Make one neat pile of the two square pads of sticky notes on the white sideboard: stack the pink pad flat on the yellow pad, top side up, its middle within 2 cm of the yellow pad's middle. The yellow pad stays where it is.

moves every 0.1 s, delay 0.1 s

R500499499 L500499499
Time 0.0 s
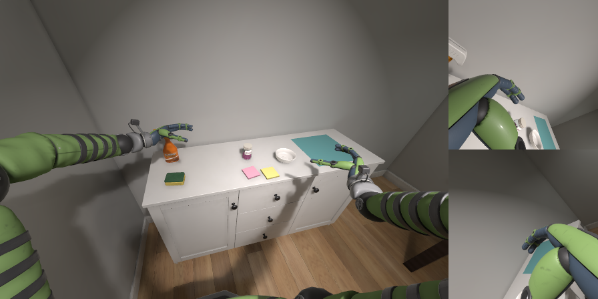C536 R598601376461521590589485542118t515472641i523610644m506610644e575531251 L456591401599510504505486401118t515527641i523390644m506390644e400545286

R495502502499498499500
R488507506498496498500
R478514513496492497500
R469520519494489496500
R460525524493486495500
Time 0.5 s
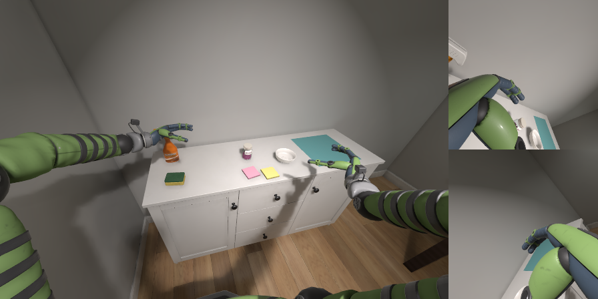C536 R594604379457524587587485547118t515472641i523610644m506610644e577531255 L456591401599510504505486401118t515527641i523390644m506390644e400545287

R452530528491483493500
R448533531491481493500
R447535532490481492500
R446536532490481493500
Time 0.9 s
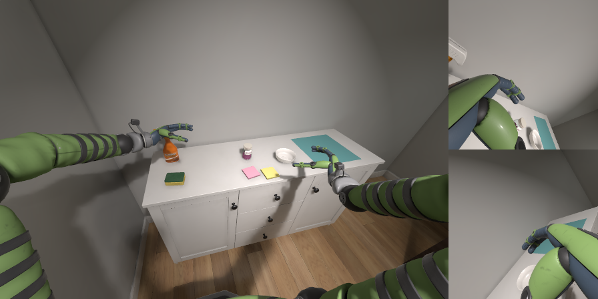C536 R579614387445535575576484563118t515472641i523610644m506610644e581532267 L456591401599510504505486401118t515527641i523390644m506390644e400545286

R446537532490481492500
R446538531490480493500 L499499498
R447539531490480492500
R447541530490481493500
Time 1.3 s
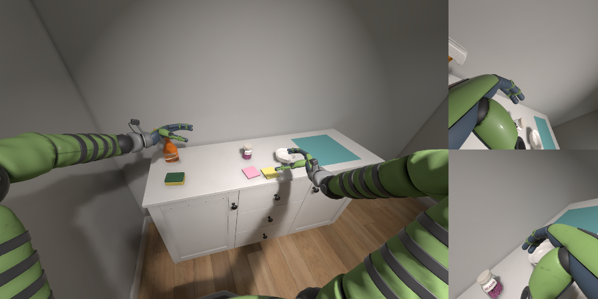C536 R561626397434548558560487579118t515472641i523610644m506610644e584535284 L456591401599510504505486401118t515527641i523390644m506390644e400545286

R449543530490481492500
R452543527491483493500
R457542524492485494500
R465537518494489496500 L500499499
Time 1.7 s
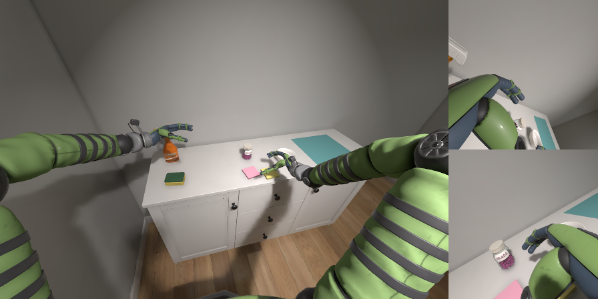C536 R545641405428558538542492591118t515472641i523610644m506610644e584541301 L456591400599510504505486401118t515527641i523390644m506390644e400545286

R473531513
R483522507
R490512503
hold
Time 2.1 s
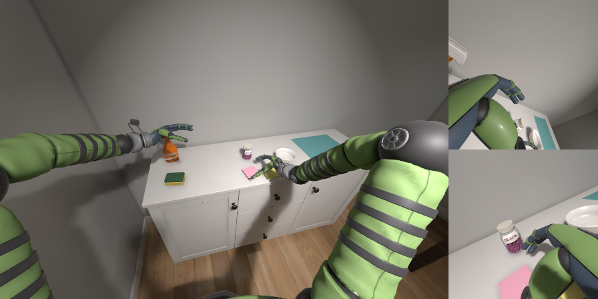C536 R537651409427562530534495594118t515472641i523610644m506610644e583546311 L456591400599510504505486401118t515527641i523390644m506390644e400545286

hold
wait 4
R500498499
hold
hold
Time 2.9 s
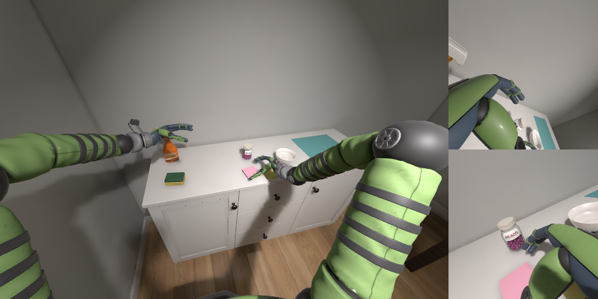C536 R536651409427562530535495594118t515472641i523610644m506610644e583546311 L456591400599510504505486401118t515527641i523390644m506390644e400545286

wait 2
R499500499
R499502499
R498504500
R498506500
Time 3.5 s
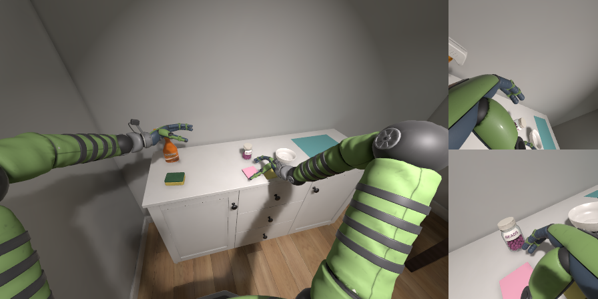C536 R536652409427562530534495594118t515472641i523610644m506610644e583546312 L456591400599510504505486401118t515527641i523390644m506390644e400545286

R497506501
R497506501
R497506501501501500500
R497506501
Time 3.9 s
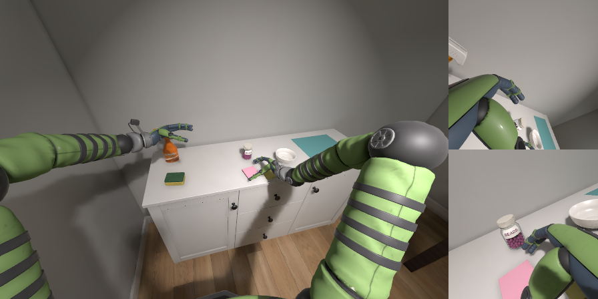C536 R535654410427562530535495594118t515472641i523610644m506610644e583548314 L456591400599510504505486401118t515527641i523390644m506390644e400545286

R496506501
R496506501
R496505501
R496504500
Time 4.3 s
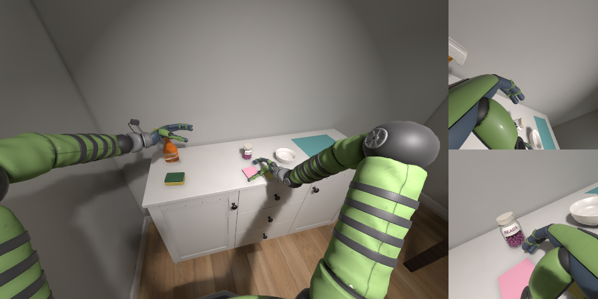C536 R534656410427561531535494593118t515472641i523610644m506610644e582549316 L456591400599510504505486401118t515527641i523390644m506390644e400545286

R497503500
R497502500
R498502500
R498502500
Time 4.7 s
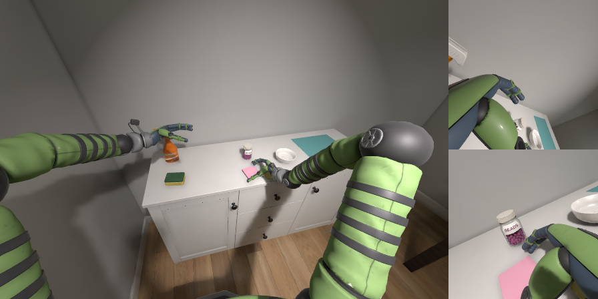C536 R533657411427561531535494593118t515472641i523610644m506610644e582549317 L456591400599510504505486401118t515527641i523390644m506390644e400545286

hold
R498502499
R498502499
R498503500
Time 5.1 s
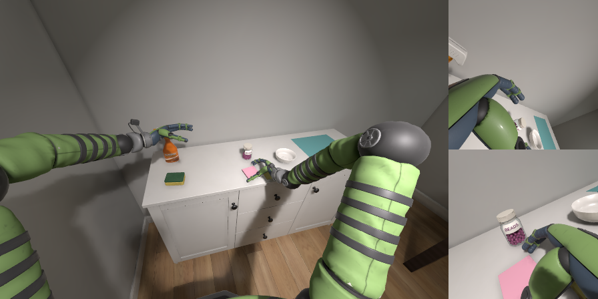C536 R533658411428561532536494593118t515472641i523610644m507611643e581550318 L456591400599510504505486401118t515527641i523390644m506390644e400545286

R500499499
hold
Rm498500500
hold
Rm498500501
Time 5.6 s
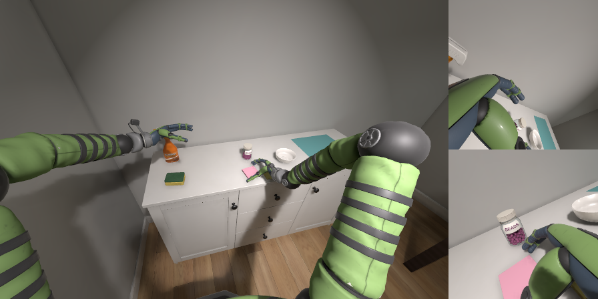C536 R533658411428561532535494593118t515472641i523610644m506611644e581550318 L456591400599510504505486401118t515527641i523390644m506390644e400545286

Rm498499501
R501499499
R500498499
hold
R500498499
R500498499m499499500
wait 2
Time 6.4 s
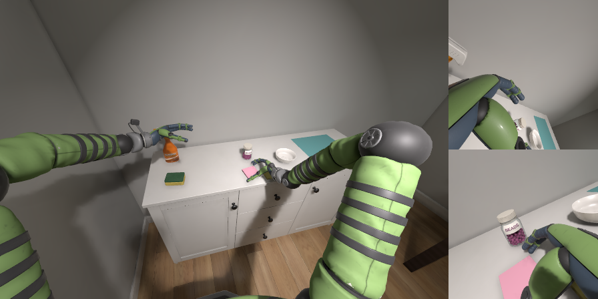C536 R533657411428561531535494593118t515472641i523610644m505610644e582549317 L456591400599510504505486401118t515527641i523390644m506390644e400545286

R500498499499499500500t500505502i500495500m500495500
Rt500510502i500489500m501490500
R501498500t500512502i500488500m501489500
Rt500504501i500499500m501500500
Rt500502501i500500501m500501500
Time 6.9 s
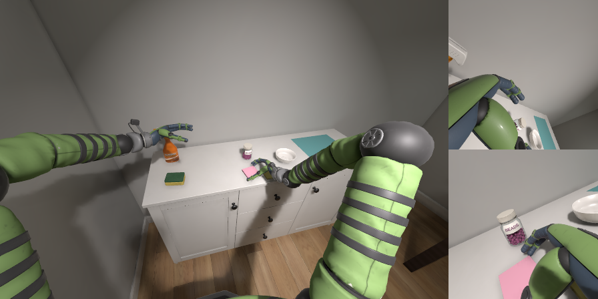C536 R533657411427562530535495594103t515482643i523599644m506602644e582549317 L456591400599510504505486401118t515527641i523390644m506390644e400545286

Rt500503501i500499500m500498500
Rt500504500i500497500m500497500
hold
hold
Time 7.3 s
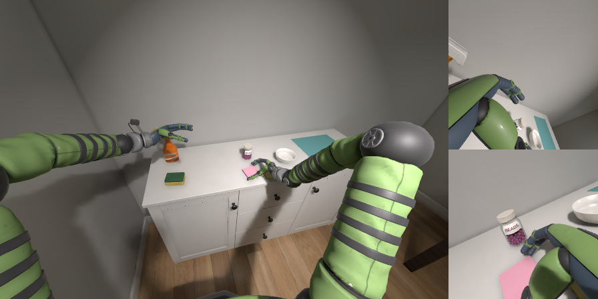C536 R533657411427562530534495594103t515483643i523599644m506603644e582549317 L456591400599510504505486401118t515527641i523390644m506390644e400545286

hold
R499497499
R500493499
R501486498
R503480498500501500500
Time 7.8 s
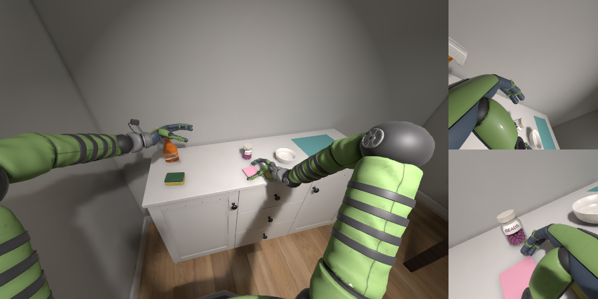C536 R533656411427562530535495594102t516484643i523599644m506603644e582549316 L456591400599510504505486401118t515527641i523390644m506390644e400545286

R508472498500502500500
R516465498500503500500
R529464497500504500500
R541469496500504500500
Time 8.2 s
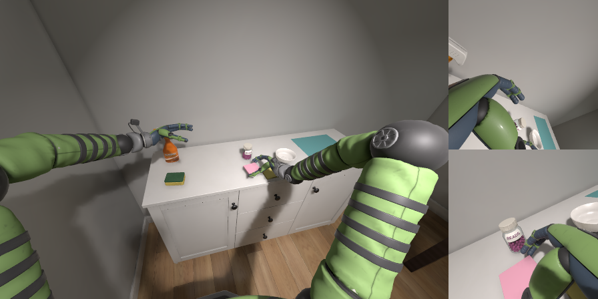C536 R536648410428562532536495593102t516484643i523599644m506603644e583544308 L456591400599510504505486401118t515527641i523390644m506390644e400545286

R551485495500505500500
R553502495500505500500
R546519495500504500500
R534528496500503500500
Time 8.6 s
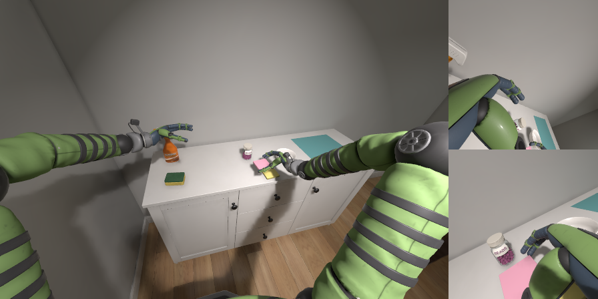C536 R551644410430562535541495591102t516484643i523599644m506603644e587543303 L456591400599510504505486401118t515527641i523390644m506390644e400545286

R521529497500502500500
R512526498
R505518499
R502512499
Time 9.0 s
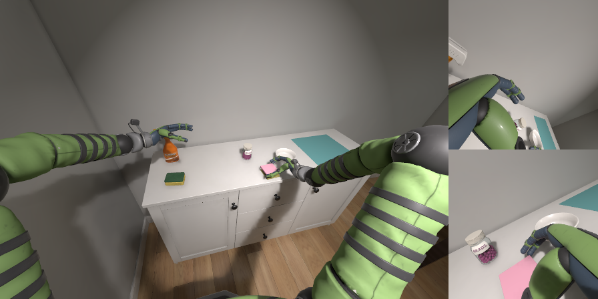C536 R559653409430562537543495590102t516484643i523599644m506603644e589547308 L456591400599510504505486401118t515527641i523390644m506390644e400545286

R500506499
hold
hold
hold
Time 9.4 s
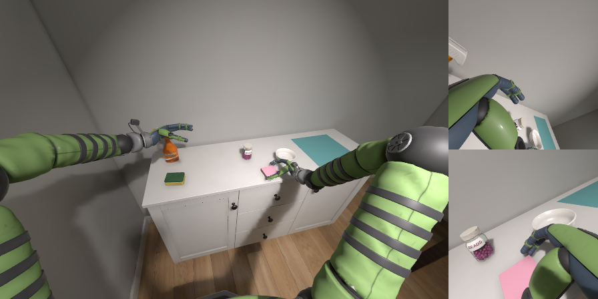C536 R559655409430562537543495590102t516484643i523599644m507603644e589548309 L456591400599510504505486401118t515527641i523390644m506390644e400545286

hold
Rt500501500m500499500
Rt500499500m500501500
Rt500498500i500502500m500501500
Rt500498500i500503500m500502500
Rt500497500i500504500m500503500
Rt500496500i500507500m500506500
Rt500493499i500508500
Rt500493498
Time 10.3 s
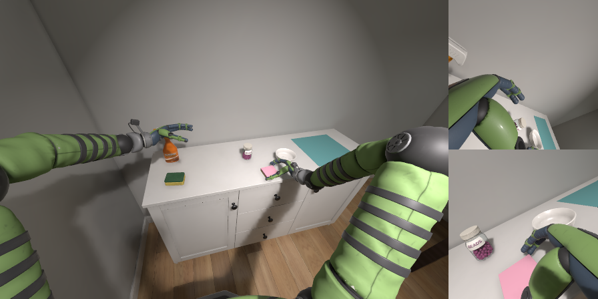C536 R559655409430562537543495590114t516479643i523605644m507609644e589548309 L456591400599510504505486401118t515527641i523390644m506390644e400545286

Ri500503500
hold
hold
hold
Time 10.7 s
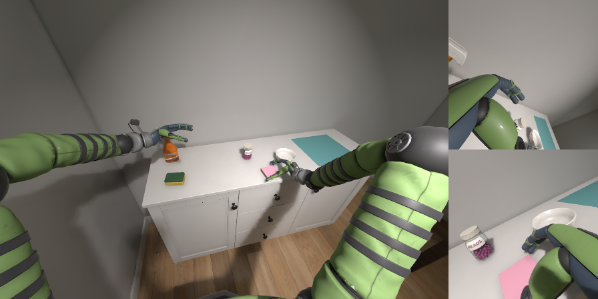C536 R559655409430562537543495590118t515473641i523610644m507610644e589548309 L456591400599510504505486401118t515527641i523390644m506390644e400545286

hold
R500498499
R501494499m499500500
R504489497
R509479495
R515469491
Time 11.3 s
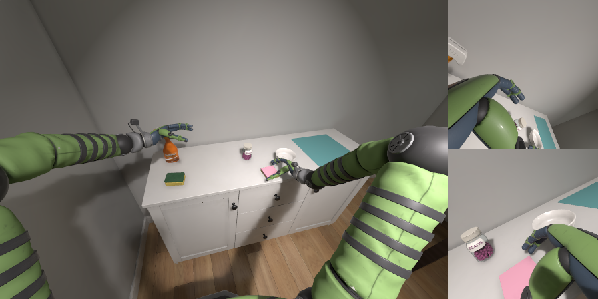C536 R560653408430562537543495590118t515473641i523610644m506610644e589547307 L456591400599510504505486401118t515527641i523390644m506390644e400545286

R524461486
R532457482
R537459479
R538464479
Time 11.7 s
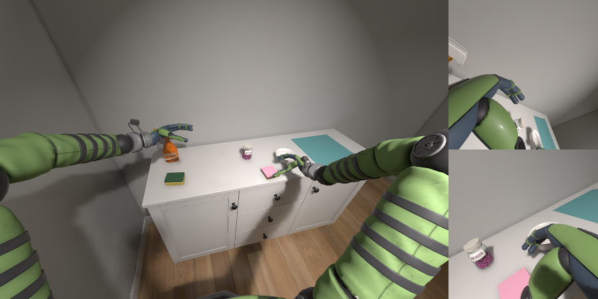C536 R568641404430562537543495590118t515473641i523610644m506610644e589541295 L456591400599510504505486401118t515527641i523390644m506390644e400545286

R534472481
R528479484
R517487489
hold
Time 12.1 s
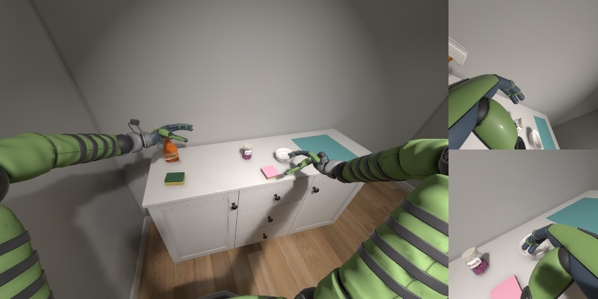C536 R578633399430562537543495590118t515473641i523610644m506610644e588538288 L456591400599510504505486401118t515527641i523390644m506390644e400545286

R503497497
hold
hold
hold
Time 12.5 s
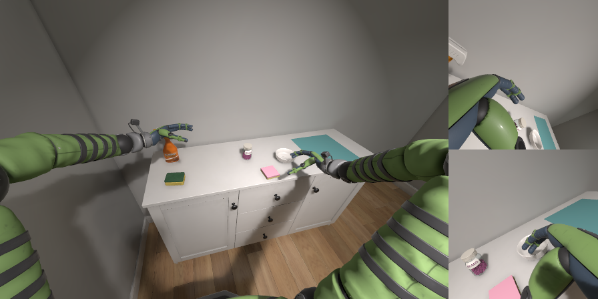C536 R579633398430562537543495590118t515473641i523610644m506610644e588538287 L456591400599510504505486401118t515527641i523390644m506390644e400545286

hold
hold
hold
hold
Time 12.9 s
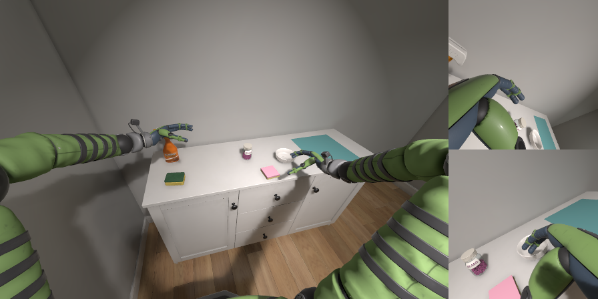C536 R579633398430562537543495590118t515473641i523610644m506610644e588538287 L456591400599510504505486401118t515527641i523390644m506390644e400545286

hold
hold
hold
hold
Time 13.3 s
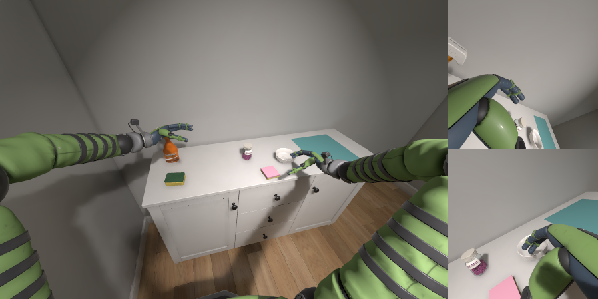C536 R579633398430562537543495590118t515473641i523610644m506610644e588538287 L456591400599510504505486401118t515527641i523390644m506390644e400545286

done
